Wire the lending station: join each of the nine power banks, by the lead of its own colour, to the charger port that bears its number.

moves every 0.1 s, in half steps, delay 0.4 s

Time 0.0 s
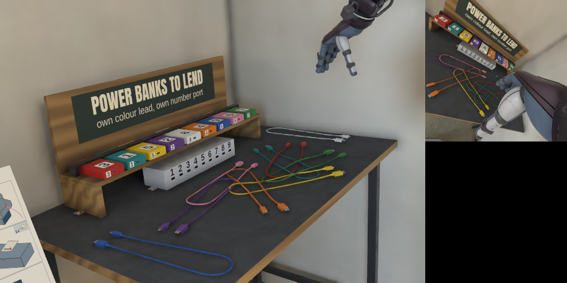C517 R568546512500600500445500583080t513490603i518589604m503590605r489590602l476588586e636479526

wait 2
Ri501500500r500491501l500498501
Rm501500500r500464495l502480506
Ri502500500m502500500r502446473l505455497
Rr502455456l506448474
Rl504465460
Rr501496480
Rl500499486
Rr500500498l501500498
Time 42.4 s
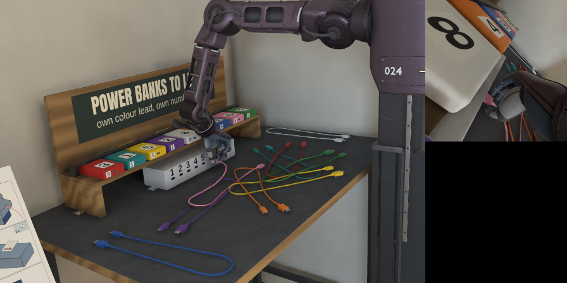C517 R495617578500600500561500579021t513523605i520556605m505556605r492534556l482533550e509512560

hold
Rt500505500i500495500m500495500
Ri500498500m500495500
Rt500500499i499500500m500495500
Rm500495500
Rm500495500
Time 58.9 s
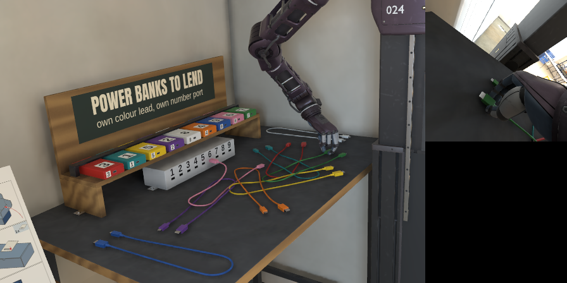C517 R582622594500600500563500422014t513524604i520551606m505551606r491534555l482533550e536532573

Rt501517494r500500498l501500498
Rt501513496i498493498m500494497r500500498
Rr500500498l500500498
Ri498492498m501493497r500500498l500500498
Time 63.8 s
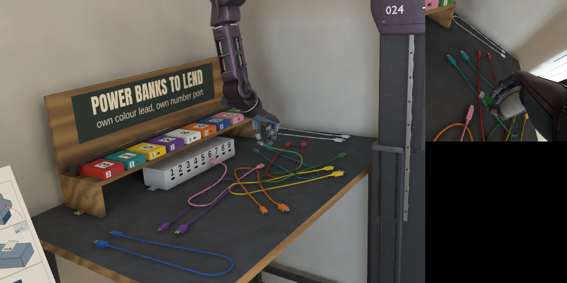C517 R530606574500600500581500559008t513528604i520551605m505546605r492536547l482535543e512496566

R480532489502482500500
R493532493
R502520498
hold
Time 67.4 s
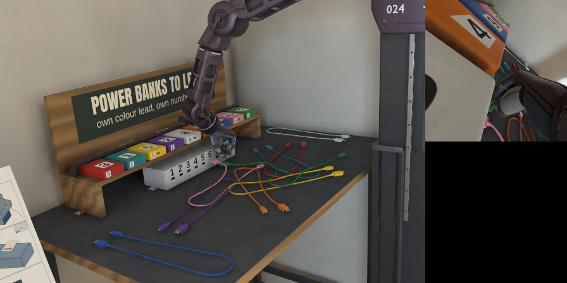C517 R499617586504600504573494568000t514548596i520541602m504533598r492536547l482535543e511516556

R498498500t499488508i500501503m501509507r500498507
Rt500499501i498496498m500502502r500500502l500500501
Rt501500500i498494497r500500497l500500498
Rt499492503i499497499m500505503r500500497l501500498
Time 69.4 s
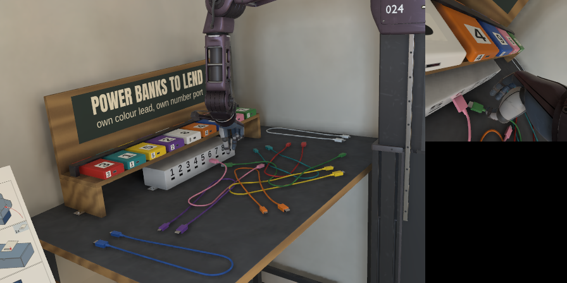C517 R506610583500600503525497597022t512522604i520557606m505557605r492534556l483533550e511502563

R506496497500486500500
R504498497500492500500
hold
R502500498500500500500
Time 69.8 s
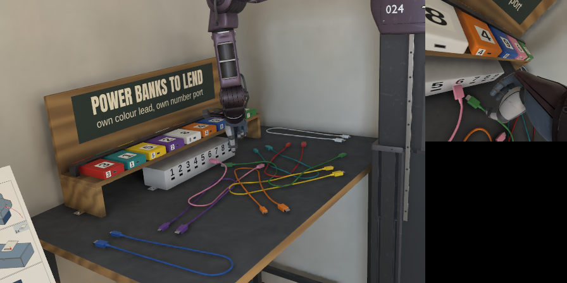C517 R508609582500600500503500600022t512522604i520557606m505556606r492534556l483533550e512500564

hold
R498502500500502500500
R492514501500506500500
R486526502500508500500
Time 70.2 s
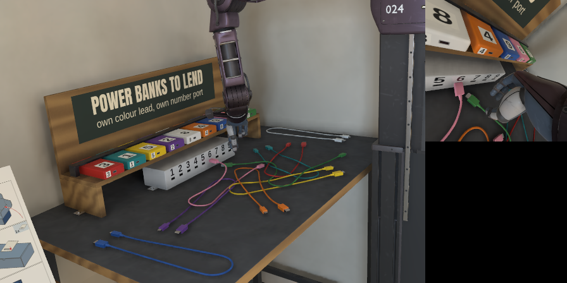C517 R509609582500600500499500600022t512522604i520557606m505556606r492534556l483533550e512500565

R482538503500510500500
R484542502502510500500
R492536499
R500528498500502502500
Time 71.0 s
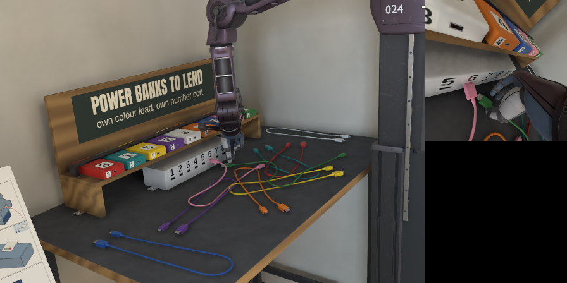C517 R505620583500600500508500600022t512522604i520557606m505556606r492534556l483533550e511511559

Rm500501500
hold
Rt501504501i500494500m500495500
hold
Rt500504500i500494500m500495500
Rt500506500i500493500m500494500
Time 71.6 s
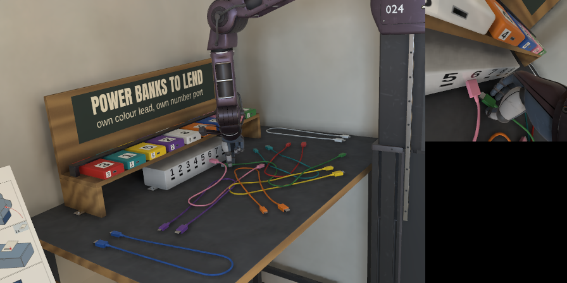C517 R505622583500600500508500600022t512522604i520557606m505557605r492534556l483533550e511512558

Rt500502500i500494500m500494500
Rt500503499i500498499m500499499
Rt501512496i499495497m500496497r500500499l500500499
Rt502522492i498492496m500493495r500500497l500500498
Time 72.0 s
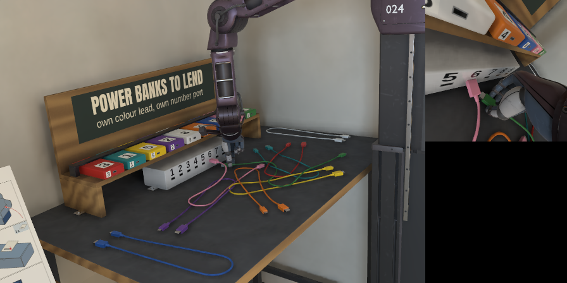C517 R505622583500600500508500600014t512525605i520551606m505551606r492534556l483533550e511512558

Rt503525490i498490496m499490495
Rt503522491l501500498
Rt503516495i498492497m499493497r500500498l501500498
Rt503514496i498491497r500500498
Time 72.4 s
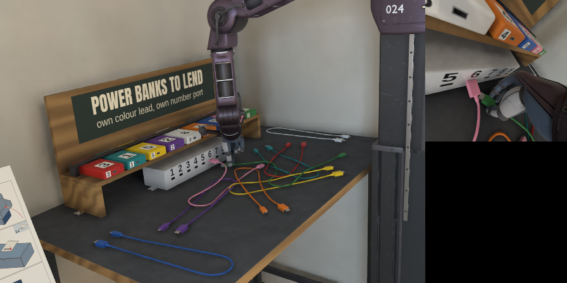C517 R505622583500600500508500600011t512526605i520549605m505550605r492534555l482533549e511512558

Rr500500498l500500498
Rr499500498l500500498
hold
Rt503515495r500500498l500500498
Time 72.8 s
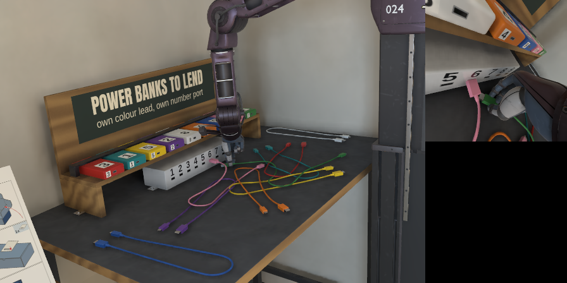C517 R505622583500600500508500600009t512528604i520550605m504549604r492534552l483533547e511512558

hold
R504498497
R512492498i498490496r500501499l500501499
R517486495500504500500
R519482493500510500500
R521480489500518500500
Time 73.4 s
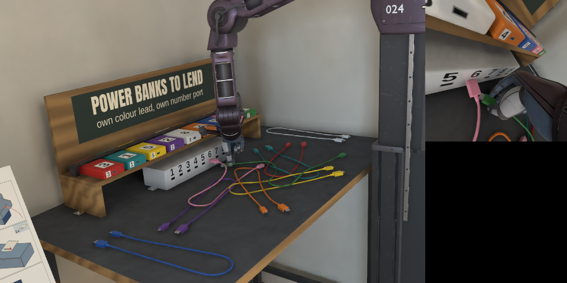C517 R505622583500600500508500600009t512528604i520550606m504549604r492534549l482533544e511512558

R524478482500526500500t504515495m501495498r499501499l500501500
R527476480500530500500
R529478477500532500500
R528482473500534500500
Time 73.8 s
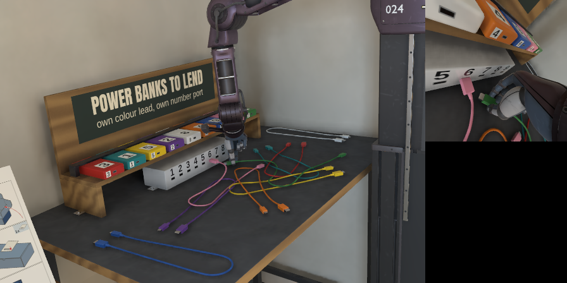C517 R508619582500600500513500599009t512528604i520550605m504549604r492534548l482534543e511509560

R526488472500534500500
R524492470500532500500
R522494472500530498500
R518494475500526498500
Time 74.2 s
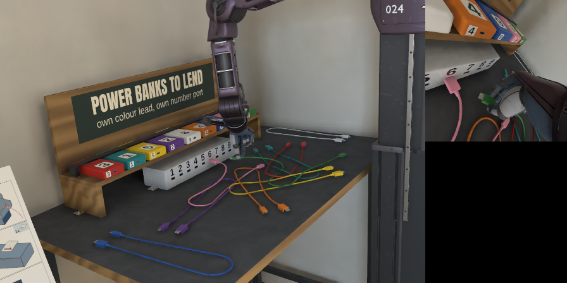C517 R513615578500600500535500594009t512528604i520550605m506549605r491535547l482535543e511505562

R513496482500518500500
R510498488500512500500
hold
hold
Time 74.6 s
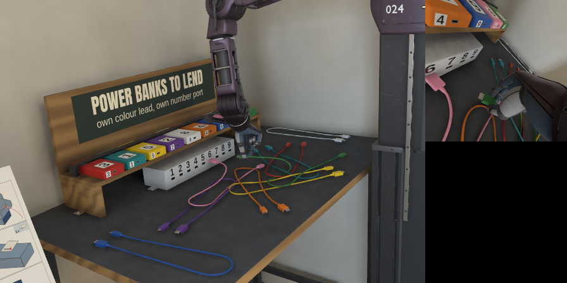C517 R518613572500600500555500583009t512528604i520550605m506549605r491535547l482535543e511504562

R502498498
hold
hold
R487500508502506500500
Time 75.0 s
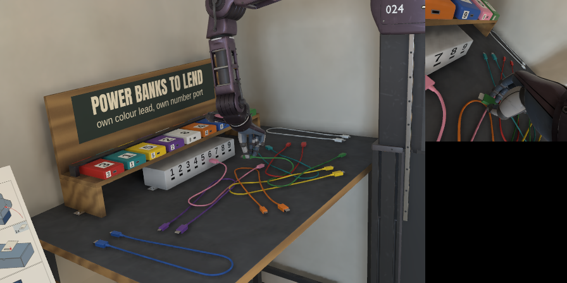C517 R520613571500600500561500579009t512528604i520550605m506549605r491535547l482535543e511504562

R471502521502512500500
R453504534504518497500
R440508544506520497500
R444512541504516497500t504516494i498489496r500501499
R453514534502510500500t504518493i497488496m499494498
R469510523t504520492i497487495m499493497
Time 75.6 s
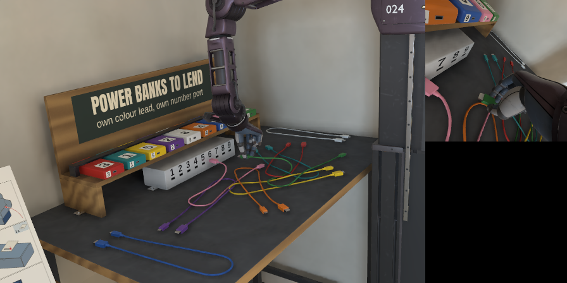C517 R516613574501600501566499575009t512528604i520550605m506549605r491535547l482535543e511505561

R480504513500502500500t504521491i497486494
R491500507t504517494i498487495m500494497
Rt503514495i498488496m500495498
hold
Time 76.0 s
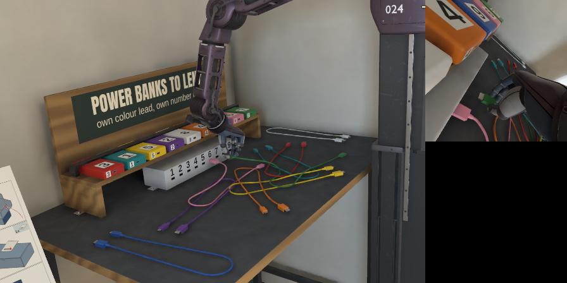C517 R504616582503600503573496568009t513528604i520551606m505549605r491536547l482535543e511512558

hold
R498498502
R495498505
R495498505
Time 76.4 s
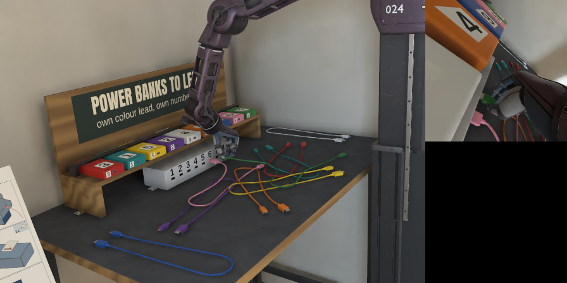C517 R502616584503600503574496568009t513528604i520551606m505549605r491536547l482535543e511513558

R494498503
R492498503
R494500503
R496498503t504515495i498488495
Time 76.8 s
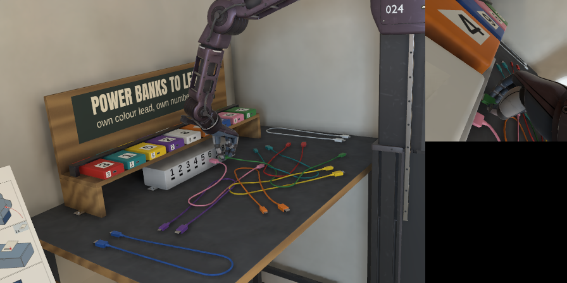C517 R501616585503600503573496568009t513528604i520551606m505549605r491536547l482535543e511513558

Rt504517493i497486494m500494497
Rt505519493m500493497
Rt505520492i497485494m500492497
hold
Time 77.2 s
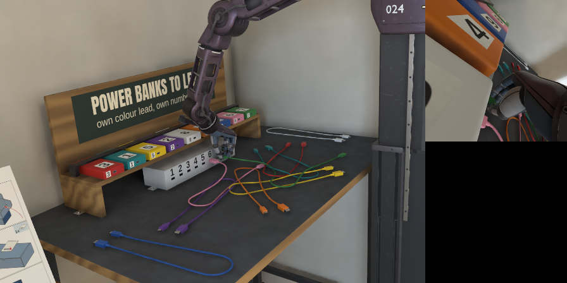C517 R500617585503600503574496568009t512528604i520551606m505549605r491536547l482535543e511514558

Rt505524489i497483493m500490495e497500494
R496498501504500499500t507533482i496479490m499486492
R494498499508500497500t507534481i496478489m499485492
R492498499508500497500t506535480i497479490m500483490
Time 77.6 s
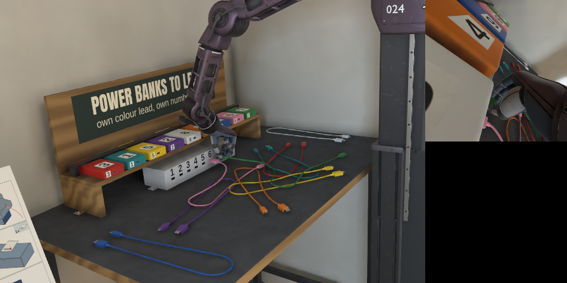C517 R500616585503600502574496568008t512528604i520550606m505549605r491536547l482535543e511514558

R494498499506500497500
R492498501
R488498502502500500500
R486498504
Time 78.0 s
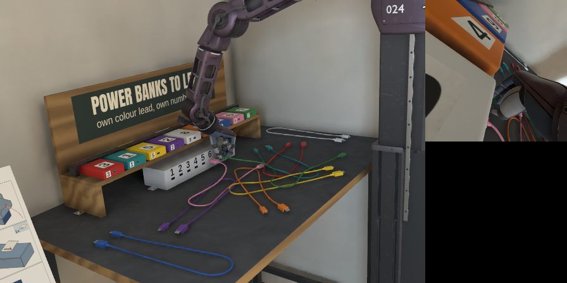C517 R499617585505600505573493567007t511529604i518550606m502547604r491536547l482535543e511516556

R486498504
hold
hold
R486498502504498501500
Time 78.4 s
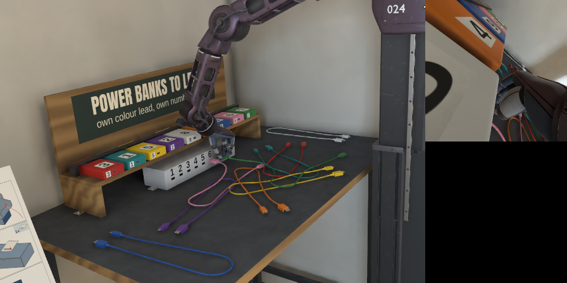C517 R499617585507600507574490567007t512530603i521551606m505548605r491536547l482535543e511518554

R484498502506498499500
R484498504501498504500
R487498506493498509500
hold
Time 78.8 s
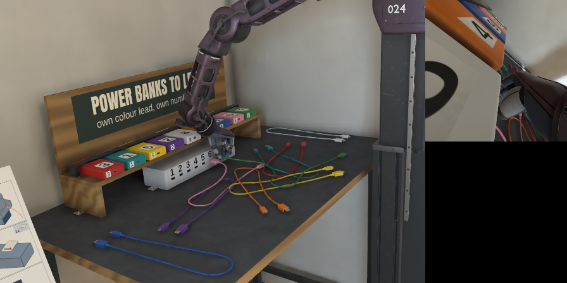C517 R499617585508599507574490567007t511530603i521551606m505549605r491536547l482535543e511519554

R488498502500500502500
hold
R490498500502498502500
hold
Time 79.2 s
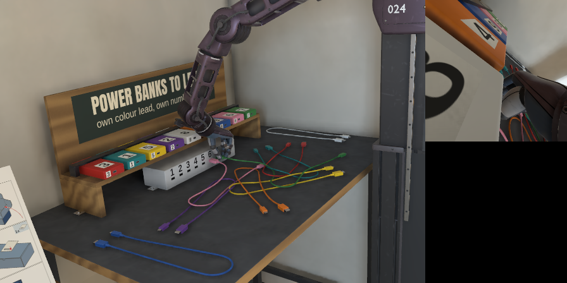C517 R498617586506600506573492567007t512531603i521552606m505549605r491536547l482535543e511518555

hold
R488498502
R484498502
R483498505
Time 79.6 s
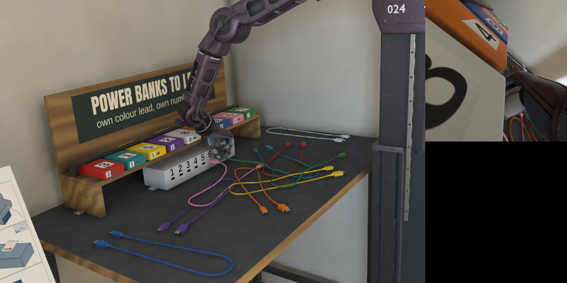C517 R498617586507600507573491567007t512531603i521552606m505549605r491536547l482535543e511519554

hold
R483498505
hold
hold
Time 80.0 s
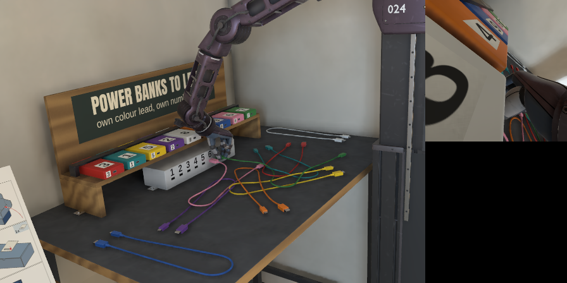C517 R498617586507600506573490567007t511531603i521552606m505549605r491536547l482535543e511520554

R488498504t505529484i496478491m500483491
R494498503t505526487i496480492m500484492
R500498502t505524489i498481493m500486493
R508498497t506523490i500482493m503487494
R507498495t506522491i498484494m504488495
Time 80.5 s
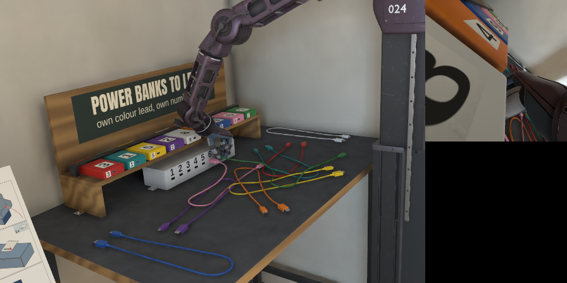C517 R498617586507600506573491567007t511531603i519552606m504549605r491536547l482535543e512520554

R506498497
Rt504522491m501489495
Rt503516495i497488497m501493497
R502498498
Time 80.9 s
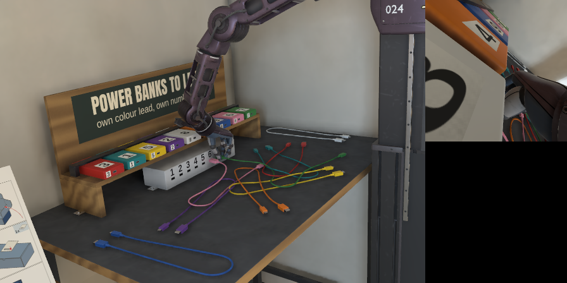C517 R498617586506600507573491568007t511529604i520551606m504548605r491536547l482535543e511517555

Rt502518493i497488495m499492496
Rt502516494i497489496m500493497r500500501
Rt501508497i498496497m500500498r500498502l500500502
Rt501497500i499503499m501507500r500499504l501498506
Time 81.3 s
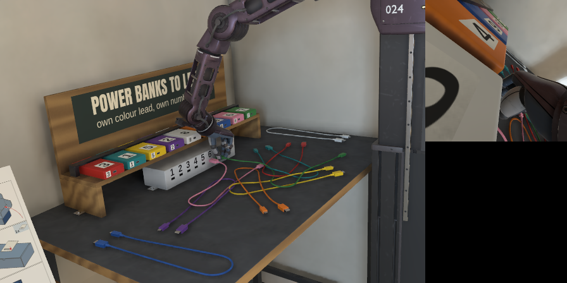C517 R499617586506600507573491568008t512528605i521550607m505548605r491536547l482535543e511517555

Rt500494500i500506499m500509500r500499505l500499504
Rt500493500i499506499m500509501r500499504
Rm500507500r500500502l500500501
Rt500498500i500502500m500502500r500500502l500500501
Rm500499500r500500502
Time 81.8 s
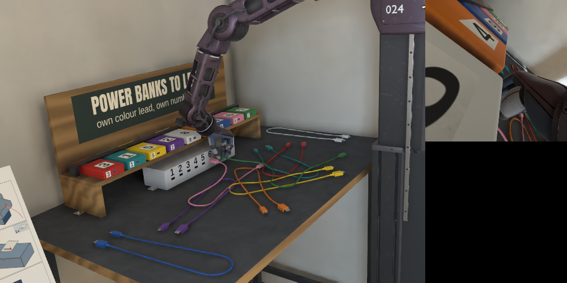C517 R499617586506600507573491568014t513526604i520553605m505552605r491535551l482533547e511517555

Ri500499500l500500501
Ri500499500
Rr500500501
R504498497l501500501
hold
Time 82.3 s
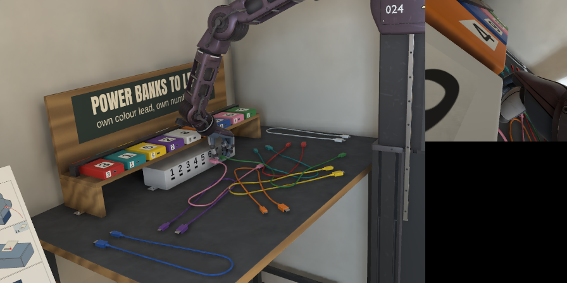C517 R499617586506600507573491568022t512522604i520557605m505557605r492534554l481533549e511517555

R503494495
R505488495l500499501
R509482493
R518478487
R531474477496500503500
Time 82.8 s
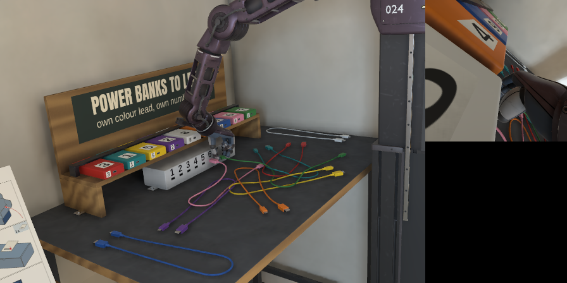C517 R499616586506600507573491568022t512522604i520557605m505557605r492534555l482533550e511516555

R544470469495500505500
R556466459493500507500
R554468459493500507500
R542476467493502505500
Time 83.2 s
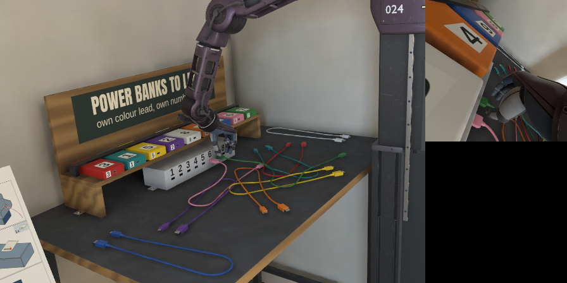C517 R502612583505600506573493568022t512522604i520557605m505557605r492534555l482532550e510509559

R525486480
hold
hold
hold
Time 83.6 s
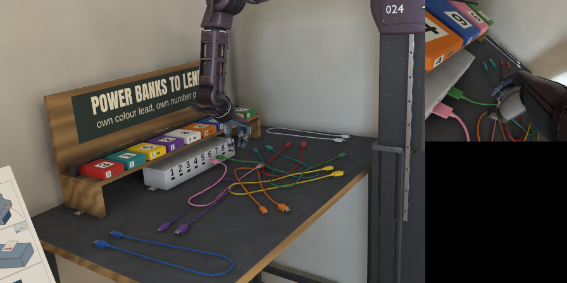C517 R512606576499600501573500568022t512522604i520557605m505557605r492534555l482532550e511498564

hold
hold
R502500500
hold
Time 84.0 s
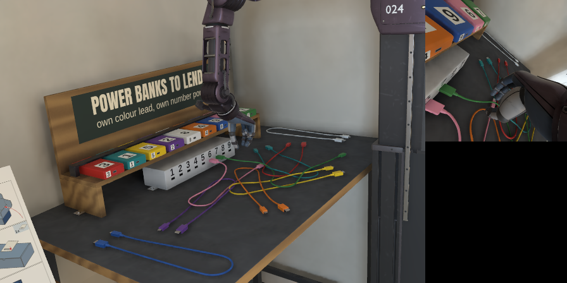C517 R514606575500600500574500568022t512522604i520557605m505557605r492534555l482532550e512498565

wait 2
R513498506500504500500
R526498514500512500500
R541498528500522500500
R554498538500530500500
R566500545500534500500
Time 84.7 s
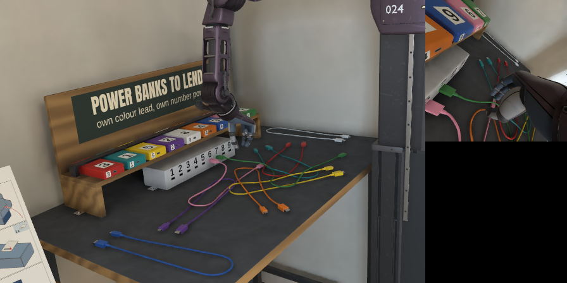C517 R514606576500600500574500567022t512522604i520557605m505557605r492534555l482532550e512498565

R570500548500536500500
R570498548500536500500
R570498548500536498500
R570498548500536498500
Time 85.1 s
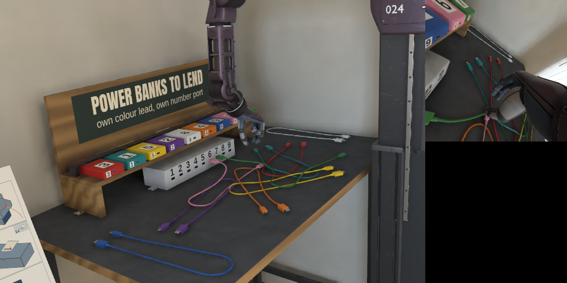C517 R525606583500600500586500551022t512522604i520557605m505557605r492534555l482532550e513496567

R570498548500538500500
R570498548500538500500
R568498546500538500500
R568498546500538500500
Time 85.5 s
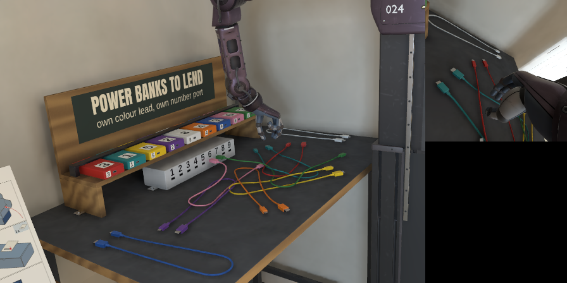C517 R540606594501600500597499526022t512522604i520557605m505557605r492534555l482532550e514498567

R568500546500536502500
R564504545500534502500
R557506540500532502500e539554518
R538514524500522500500
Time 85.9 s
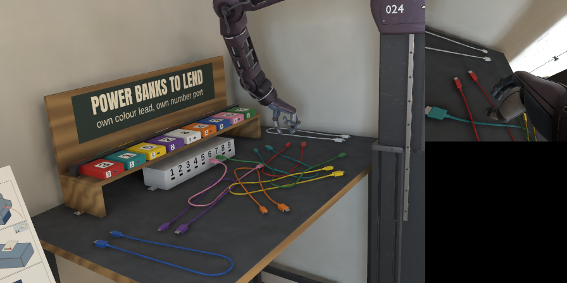C517 R555605605501600500600499498022t512522604i520557605m505557605r492534555l482532550e517506569

R520520509500510500500
R508514501
hold
R499500496
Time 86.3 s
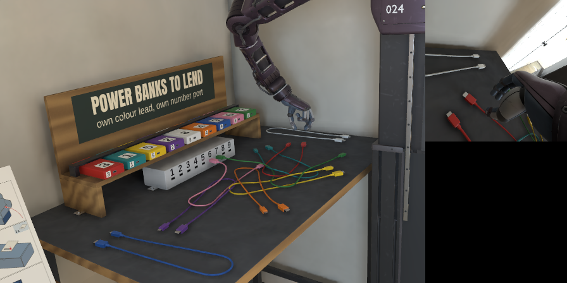C517 R566607614500600500597500477022t512522604i520557605m505557605r492534555l482532550e524517573

hold
hold
hold
R499498496
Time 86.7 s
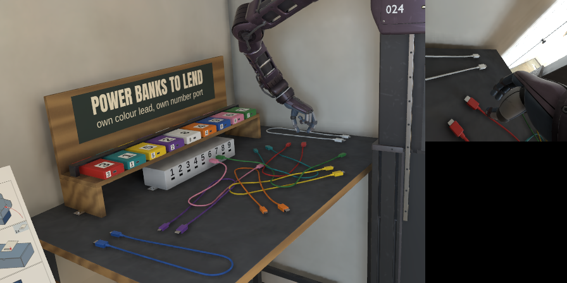C517 R567609614500600500597500476022t512522604i520557605m505557605r492534555l482532550e526519573

hold
R499498496
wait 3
R503512504500502500500
R503526510500504500500
R504536514500504500500
R504542514502504500500
